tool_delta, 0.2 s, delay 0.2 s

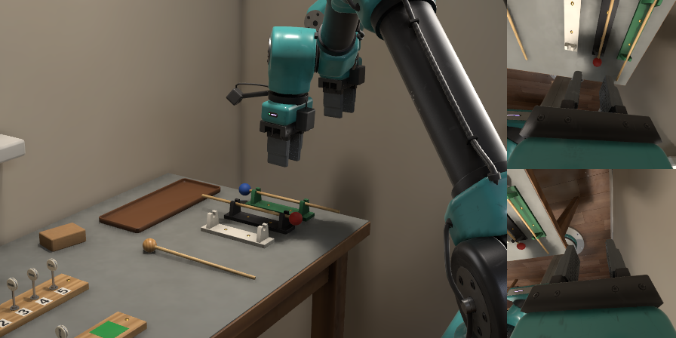R 182 449 1690, 0 100 -2, 54 1 84, 44. L 60 468 1434, -4 100 2, 54 0 84, 32. Camera 622, 0 33 95, 100 -1 0

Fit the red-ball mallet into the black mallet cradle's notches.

L498499500500500500500
